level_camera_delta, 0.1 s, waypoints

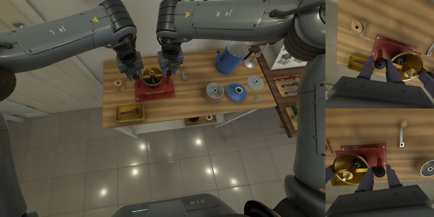R 31 521 353, 0 100 0, 97 0 26, 37. L -129 521 332, 0 100 0, 97 0 26, 37. Base. Camera 1490, 0 95 31, 100 0 0

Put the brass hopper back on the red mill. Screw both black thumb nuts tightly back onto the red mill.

R500500500500400500500 L500501500500400500500 B500500500
